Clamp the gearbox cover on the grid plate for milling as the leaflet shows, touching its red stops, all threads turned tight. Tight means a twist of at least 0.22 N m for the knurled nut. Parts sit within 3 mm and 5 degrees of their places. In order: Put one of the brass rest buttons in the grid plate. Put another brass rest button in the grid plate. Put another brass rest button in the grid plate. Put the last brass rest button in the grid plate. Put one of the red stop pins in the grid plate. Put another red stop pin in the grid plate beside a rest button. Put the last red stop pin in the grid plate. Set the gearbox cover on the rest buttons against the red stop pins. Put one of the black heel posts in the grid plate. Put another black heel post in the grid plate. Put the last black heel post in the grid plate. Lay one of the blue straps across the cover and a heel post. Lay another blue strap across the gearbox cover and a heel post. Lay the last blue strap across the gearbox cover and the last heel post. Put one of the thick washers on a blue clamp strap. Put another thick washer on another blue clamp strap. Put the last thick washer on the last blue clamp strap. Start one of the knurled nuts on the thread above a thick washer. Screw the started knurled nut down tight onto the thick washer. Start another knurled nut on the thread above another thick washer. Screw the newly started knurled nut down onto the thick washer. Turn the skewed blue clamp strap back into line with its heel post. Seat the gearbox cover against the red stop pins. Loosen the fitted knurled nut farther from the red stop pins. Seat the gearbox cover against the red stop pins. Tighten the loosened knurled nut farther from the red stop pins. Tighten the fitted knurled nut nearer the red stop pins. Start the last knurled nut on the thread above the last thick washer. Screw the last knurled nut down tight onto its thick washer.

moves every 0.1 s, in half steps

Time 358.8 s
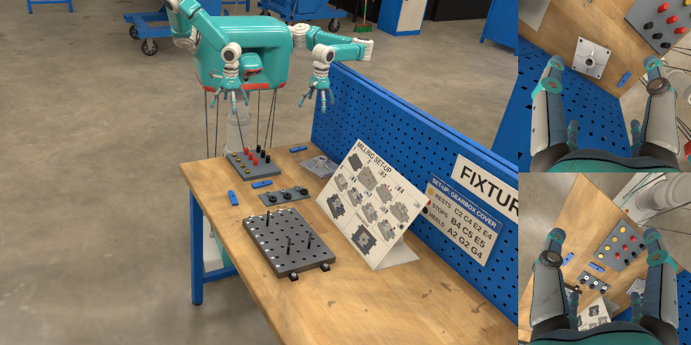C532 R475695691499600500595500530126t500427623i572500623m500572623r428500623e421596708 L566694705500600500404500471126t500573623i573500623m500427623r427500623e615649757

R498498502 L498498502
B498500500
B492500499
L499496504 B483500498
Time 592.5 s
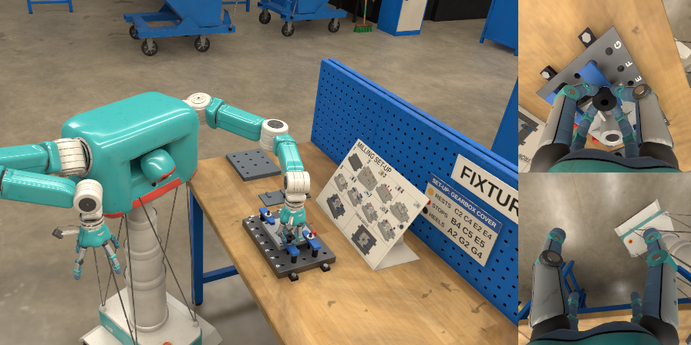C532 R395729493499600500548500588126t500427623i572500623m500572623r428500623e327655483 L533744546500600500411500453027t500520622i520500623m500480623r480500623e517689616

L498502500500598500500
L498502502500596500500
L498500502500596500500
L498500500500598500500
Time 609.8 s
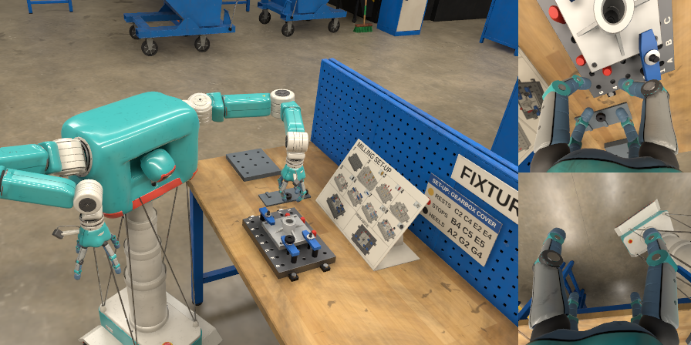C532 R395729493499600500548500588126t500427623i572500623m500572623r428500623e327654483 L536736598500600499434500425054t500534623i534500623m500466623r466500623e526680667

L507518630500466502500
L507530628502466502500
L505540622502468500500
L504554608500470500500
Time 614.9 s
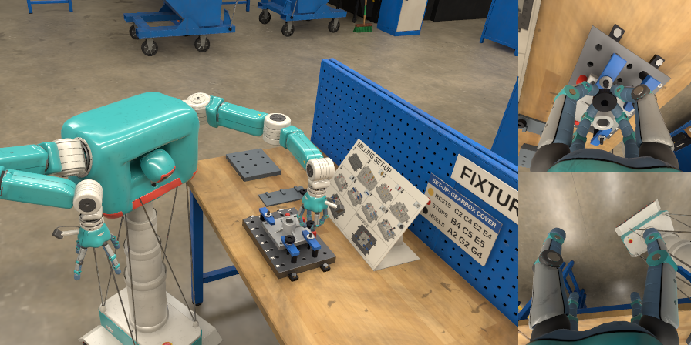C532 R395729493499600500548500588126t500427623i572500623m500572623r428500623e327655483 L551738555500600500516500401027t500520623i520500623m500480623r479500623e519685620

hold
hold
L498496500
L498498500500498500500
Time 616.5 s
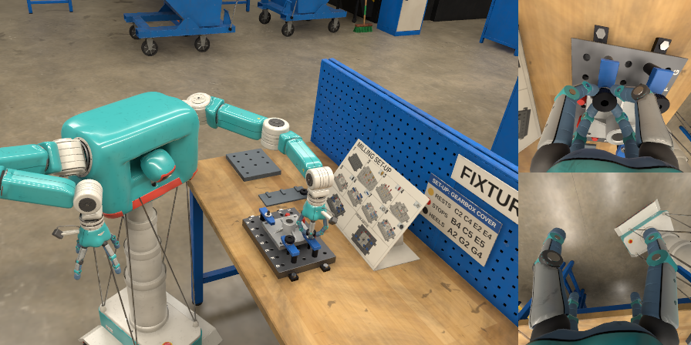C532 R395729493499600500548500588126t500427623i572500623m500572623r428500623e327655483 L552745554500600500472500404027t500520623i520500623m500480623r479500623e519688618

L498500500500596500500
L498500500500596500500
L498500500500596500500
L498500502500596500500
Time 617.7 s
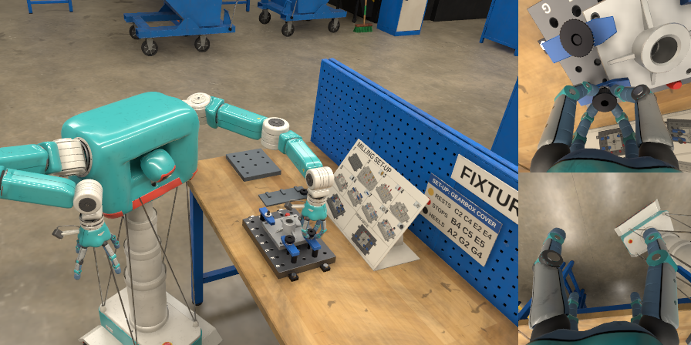C532 R395729493499600500548500588126t500427623i572500623m500572623r428500623e327655483 L551745554500600500426500567027t500520623i520500623m500480623r479500623e518688618

hold
Lm501520489
Lt500489495i485500493m501516493r514500494
Lt500496498i495500498m500506498r505500498
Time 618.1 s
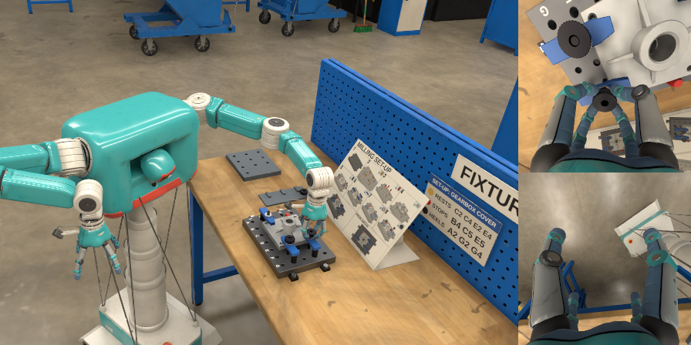C532 R395729493499600500548500588126t500427623i572500623m500572623r428500623e327655483 L551745554500600500427500568027t500520623i520500623m500480623r479500623e518688618

Lt500501500i501500500m500499500r499500500
Lt500502500i502500500m500498500r498500500
Lt500503500i503500500m500497500r497500500
Lt500504500i504500500m500497500r497500500
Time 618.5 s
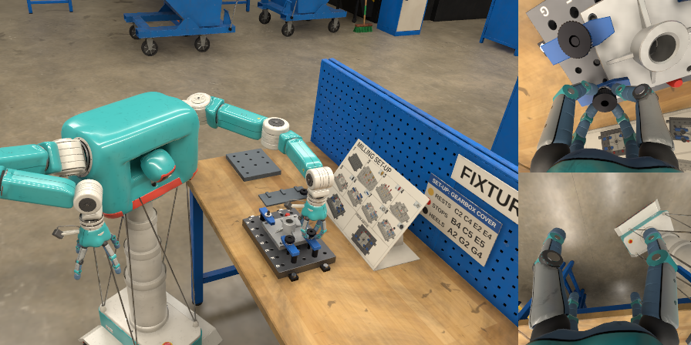C532 R395729493499600500548500588126t500427623i572500623m500572623r428500623e327655483 L551745554499600500427500568032t500523623i522500623m500477623r477500623e518688618

Lm500497500r497500500
L500496502r499500500
Lr499500500
L500490502i501500500
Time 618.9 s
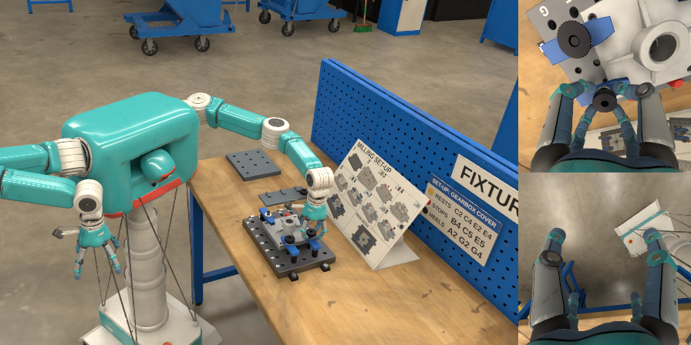C532 R395729493499600500548500588126t500427623i572500623m500572623r428500623e327655483 L551745554499600500427500568038t500526623i525500623m500474623r474500623e518688618

L500484502
L498480502
L498478500
L500478498
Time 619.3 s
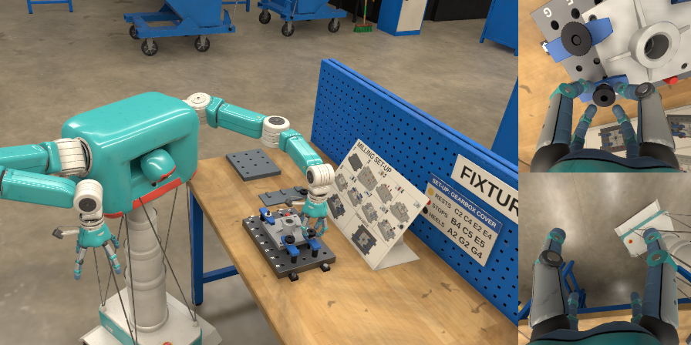C532 R395729493499600500548500588126t500427623i572500623m500572623r428500623e327655483 L552742554500600500427500568038t500526623i526500623m500474623r474500623e519686619

L502482498
L500490500
hold
hold
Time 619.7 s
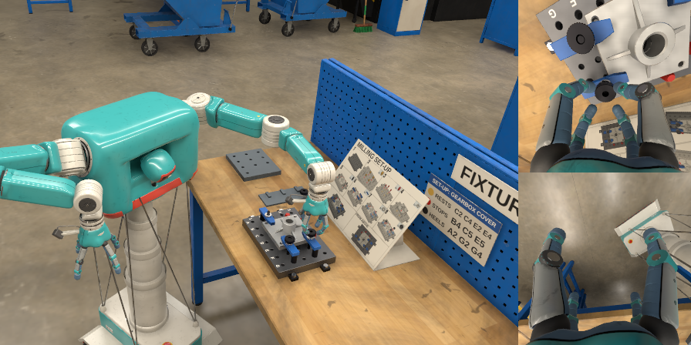C532 R395729493499600500548500588126t500427623i572500623m500572623r428500623e327655483 L552740554499600500427500568038t500526623i526500623m500474623r474500623e518685618

hold
L513496493500488498500t500495500i495500500m500506500r505500500
L524498486500476498500
L523498484500474500500t500495500i495500500r505500500
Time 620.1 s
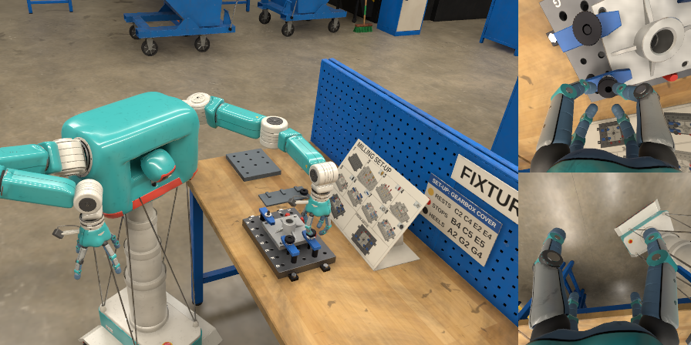C532 R395729493499600500548500588126t500427623i572500623m500572623r428500623e327655483 L555740552500600500421500561032t500523623i523500623m500477624r477500623e516685614

L520498487500476500500t500495500i494500500m500506500r505500500
L517500492500478500500t500495500i495500500m500506500r505500500
L511498495500484500500t500495500i494500500m500506500r505500500e444500435
Lt500495500i494500500m500506500r505500500e462500458
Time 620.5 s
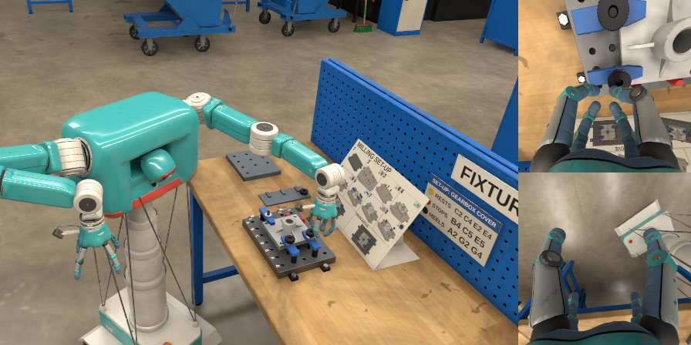C532 R395729493499600500548500588126t500427623i572500623m500572623r428500623e327655483 L558740550499600499412500548020t500517623i518500623m500483624r482500623e506685601

Lt500495500i494500500m500506500r505500500
L501498504t500495500i494500500m500506500r505500500
Lt500495500i494500500m500506500r506500500
Lt500495500i494500500m500507500r506500500
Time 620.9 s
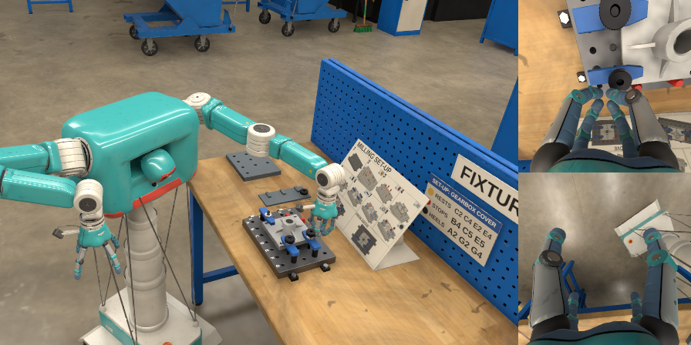C532 R395729493499600500548500588126t500427623i572500623m500572623r428500623e327655483 L558740550499600500412500548008t500511623i511500624m500490624r487500624e505685600

Lt500495500i494500500m500507500r506500500
L500494502t500495500i493500499m500506499r506500500
L500488500502500498500t500494500r506500500e506496507
L498488500t500497499i494500497m500507497r505500498e509496510
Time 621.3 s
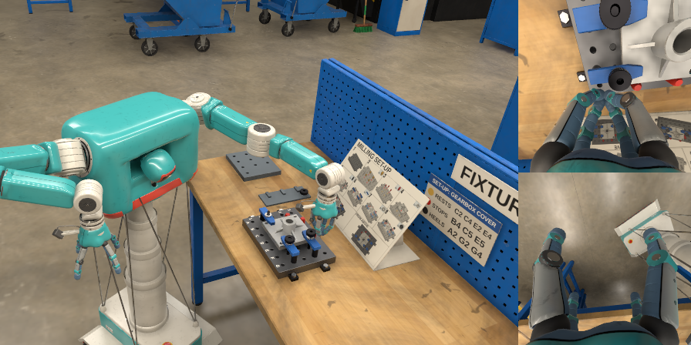C532 R395729493499600500548500588126t500427623i572500623m500572623r428500623e327655483 L558739550500600500412500548001t500507624i508500625m500493625r491500625e506685600

Lt500494497i490500495m500510495r509500495
L498496502m500509495r509500495
Li490500495m500509495
Lt500494497
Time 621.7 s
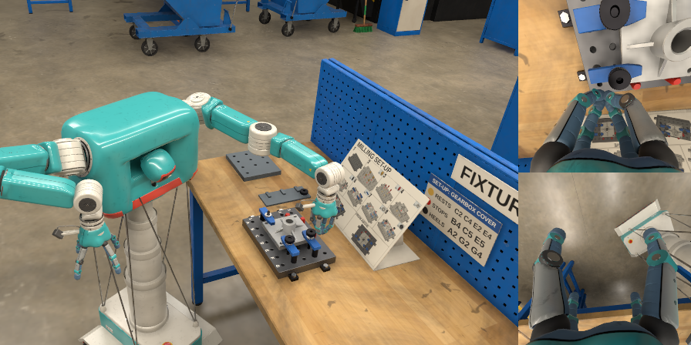C532 R395729493499600500548500588126t500427623i572500623m500572623r428500623e327655483 L558739550500600500412500548000t500506624i507500625m500494625r492500624e507685601

Lt500497498i493500497m500506497r506500497
L493498504t500508500i505500499m500494499r495500499
L485498507t500521501i518500499m500480500r483500499
L486496511t500520499i521500499m500476499r479500499
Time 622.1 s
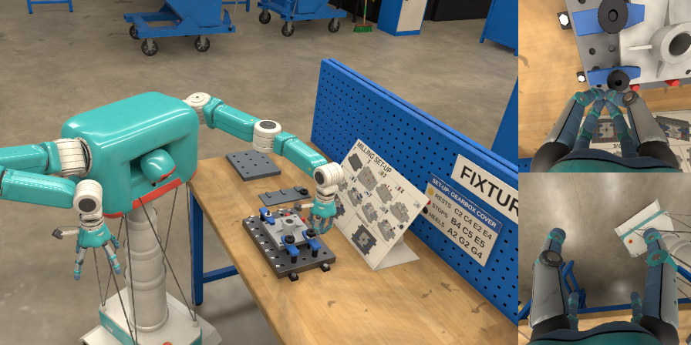C532 R395729493499600500548500588126t500427623i572500623m500572623r428500623e327655483 L557739551501600501412500548010t500513624i511500624m500490624r489500623e512685608

L486496509t500517499i519500499m500480499
L485496507m500489499
L486498509
L486498509
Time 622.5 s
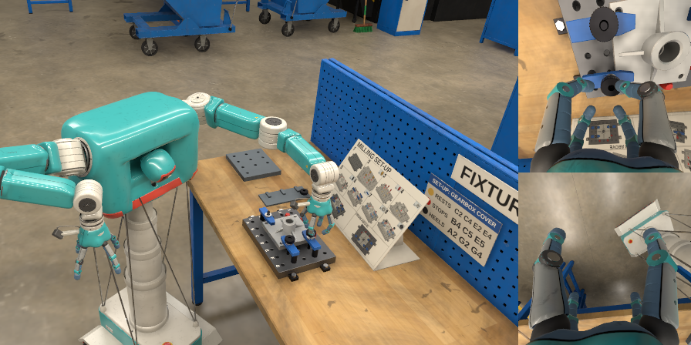C532 R395729493499600500548500588126t500427623i572500623m500572623r428500623e327655483 L554739553501600500412500548045t500530623i529500623m500471623r471500623e516685614

L485496507
L485496507498500502500
L487498507
L495498505
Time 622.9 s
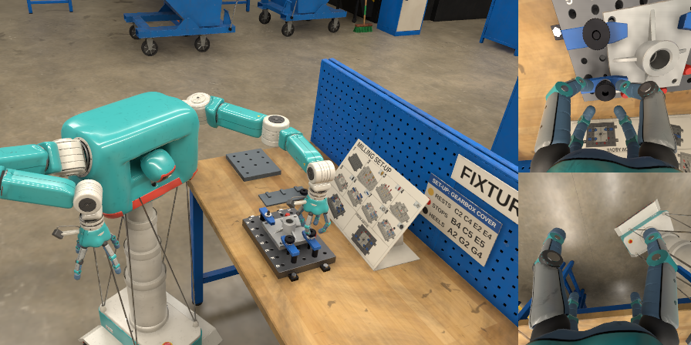C532 R395729493499600500548500588126t500427623i572500623m500572623r428500623e327655483 L551739554500600500412500548046t500530623i530500623m500471623r471500623e519685619

hold
L498496500
hold
hold
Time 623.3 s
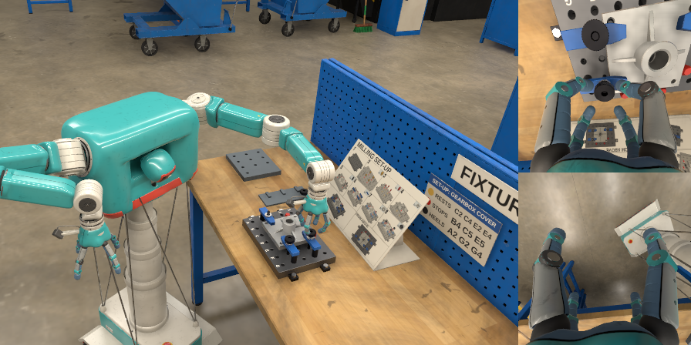C532 R395729493499600500548500588126t500427623i572500623m500572623r428500623e327655483 L551739554500600500412500548046t500530623i530500623m500471623r471500623e519685619

hold
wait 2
L498504500
L500512500
L500514502
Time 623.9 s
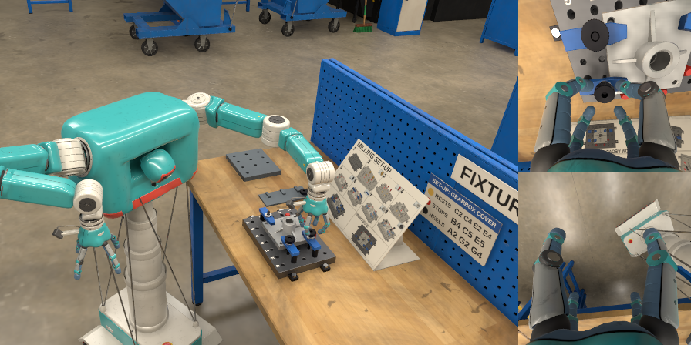C532 R395729493499600500548500588126t500427623i572500623m500572623r428500623e327655483 L551740554500600500412500548046t500530623i530500623m500471623r471500623e519686618

L500514502
L498514500
L498514500
L498512502
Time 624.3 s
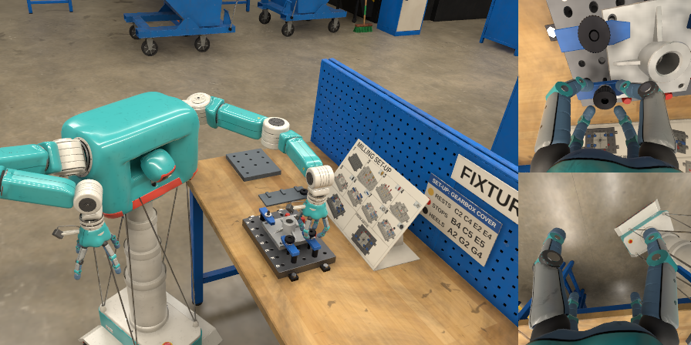C532 R395729493499600500548500588126t500427623i572500623m500572623r428500623e327655483 L551744554500600500412500548046t500530623i530500623m500471623r471500623e518688618

L500512502
hold
L498500500
hold
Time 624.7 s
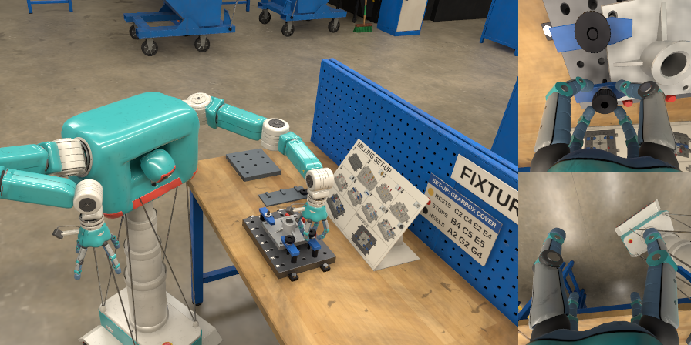C532 R395729493499600500548500588126t500427623i572500623m500572623r428500623e327655483 L551746554500600500412500548046t500530623i530500623m500471623r471500623e518689618

hold
L500498500500502498500t500497500i497500500m500502500r502500500
L500498500500506498500t500496499i495500499m500506499r506500499
L498496500500508500500t500498500i498500500m500502500r502500500
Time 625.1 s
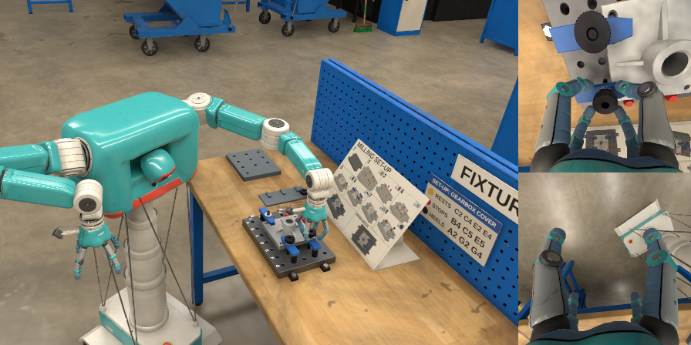C532 R395729493499600500548500588126t500427623i572500623m500572623r428500623e327655483 L552746554500600500413501550043t500528623i528500623m500472623r472500623e518689618

L498496502500508500500t500496499i495500499m500506499r506500499
L498496500500508500500t500500501i501500500m500499500r499500500
L498498500500500500500
L498498500500460500500i502500501
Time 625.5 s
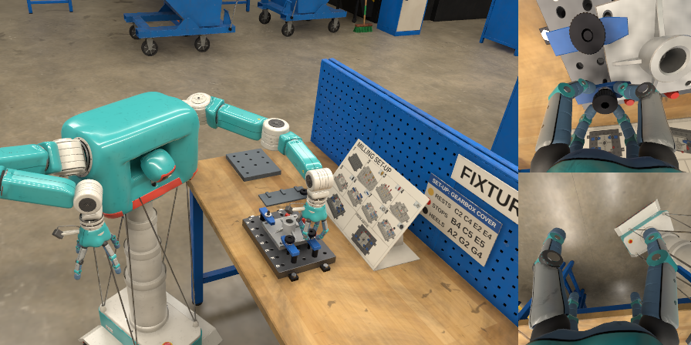C532 R395729493499600500548500588126t500427623i572500623m500572623r428500623e327655483 L552746554500600500416500554038t500526623i526500622m500475623r475500623e518689618

L498498500500416500500t500501500
L498496502500396500500
L498496502500390500500
L500496500500390500500
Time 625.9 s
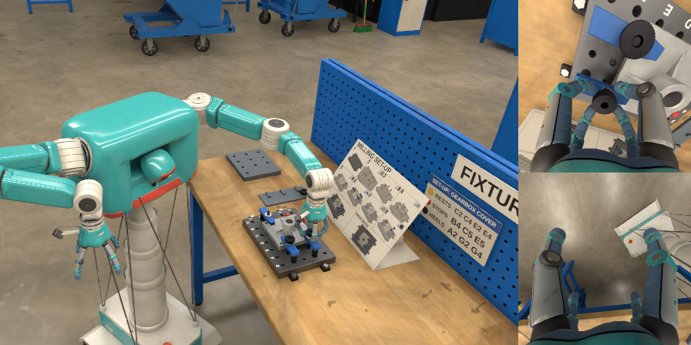C532 R395729493499600500548500588126t500427623i572500623m500572623r428500623e327655483 L551746554500600500401500486041t500527623i528500623m500473623r473500623e518689618

L500498500500390500500
L498498500500390500500
L498498502498390500500
L498496502500390500500
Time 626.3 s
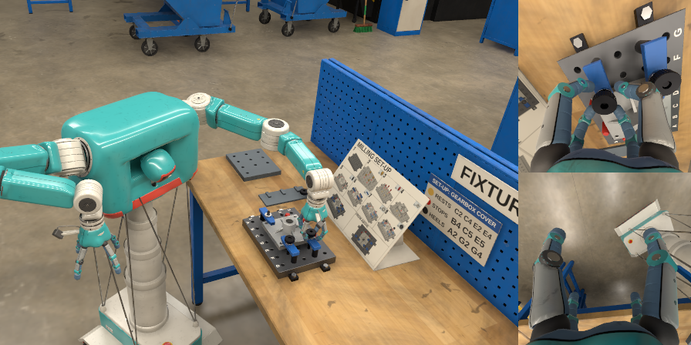C532 R395729493499600500548500588126t500427623i572500623m500572623r428500623e327655483 L551746554500600500443500418041t500527623i528500623m500473623r473500623e518689618

L498496502500390500500
L498496500500392498500
L500498500500390500500
L500498500500390500500
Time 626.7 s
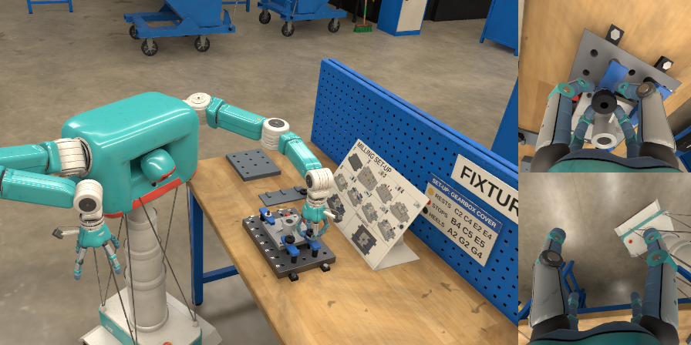C532 R395729493499600500548500588126t500427623i572500623m500572623r428500623e327655483 L552746554500600500521500402041t500527623i528500623m500473623r473500623e518689618

L498496500500390500500
L498496500500390500500
L498496502500390500500
L498498500500390500500
